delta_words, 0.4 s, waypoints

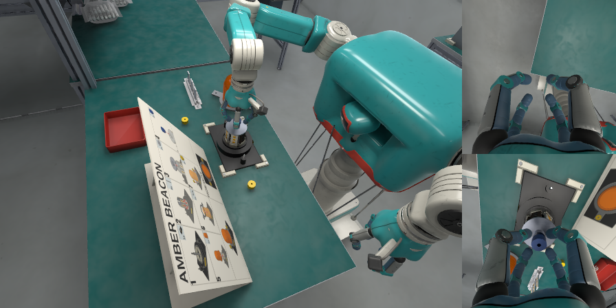R 58 521 511, 0 100 0, -99 0 14, 35, tips 0 -24 123, 24 0 123, 0 25 123, -24 0 123. L 309 465 126, 1 100 0, -98 1 18, 36, tips 0 25 123, 25 0 123, 0 -25 123, -25 0 123. Camera 1398, 6 81 59, 100 -7 0

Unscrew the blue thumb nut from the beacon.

R right 1 down 1 cw 51 tipleft 1 close 1t500500500i501500500m500500500r500500499 L down 1 tipaway 0 close 1i500500500m500501499r501500499
